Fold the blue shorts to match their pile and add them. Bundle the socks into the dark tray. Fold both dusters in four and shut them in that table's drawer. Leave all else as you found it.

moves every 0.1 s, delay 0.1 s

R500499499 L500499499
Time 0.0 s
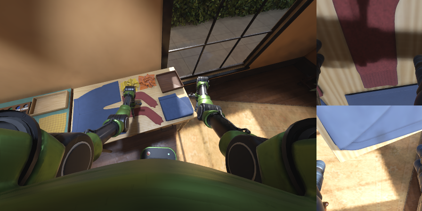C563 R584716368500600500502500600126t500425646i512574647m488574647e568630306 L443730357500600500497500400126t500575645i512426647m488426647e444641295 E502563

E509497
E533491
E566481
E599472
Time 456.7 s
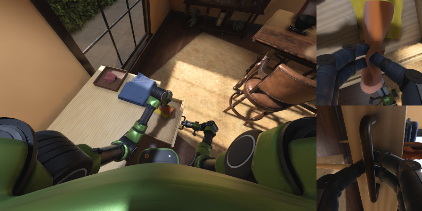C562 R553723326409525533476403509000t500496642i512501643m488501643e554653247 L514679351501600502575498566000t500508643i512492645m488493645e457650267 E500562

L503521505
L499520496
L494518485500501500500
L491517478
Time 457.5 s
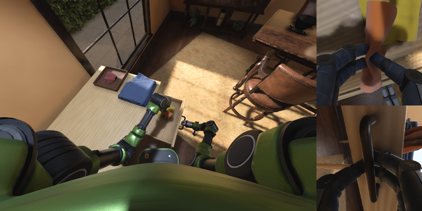C562 R553723326409525533476403509000t500496642i512501643m488501643e554653247 L512692344500600500576500565000t500508643i512492645m488492645e454651262 E500562

L489516477500501500500
L490516478
L490516478
L490516477500501500500
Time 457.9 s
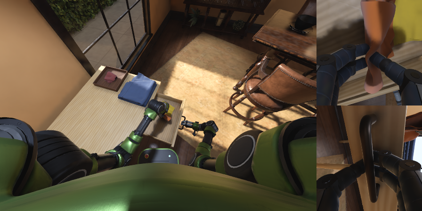C561 R553723326409525533476403509000t500496642i512501643m488501643e554653247 L509698337500600500577500564000t500508643i512492645m488492645e449653254 E500562

L489516477
L489516478
L489516478
L490516478500501500500
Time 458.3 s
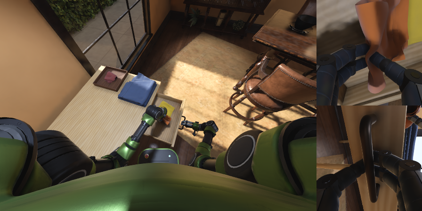C561 R553723326409525533476403509000t500496642i512501643m488501643e554653247 L505704329500600500577500564000t500508643i512492645m488492645e444653247 E500562

L490517478
L490517479
L490517479
L490517479500501500500
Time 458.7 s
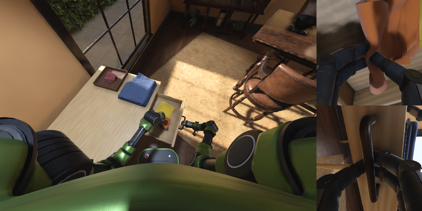C561 R553723326409525533476403509000t500496642i512501643m488501643e554653247 L502710322500600500578500563000t500508643i512492645m488492645e440653241 E500562

L490518479
L491518479
L492515482
L494511486
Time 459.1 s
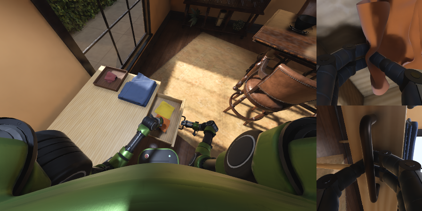C561 R553723326409525533476403509000t500496642i512501643m488501643e554653247 L499716315500600500578500562000t500508643i512492645m488492645e436652235 E500562

L496506491
L498503495
hold
hold
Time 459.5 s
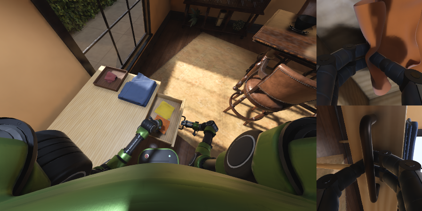C561 R553723326409525533476403509000t500496642i512501643m488501643e554653247 L497718313500600500578500562000t500508643i512492645m488492645e434651232 E500562

hold
L501500500t500494497i500504498m500505498
L501501501t500505500i500494500m500494500
L502502501t500517502i500483501m500483501
L502502501t500521502i500480501m500479501
L502501501t500518502
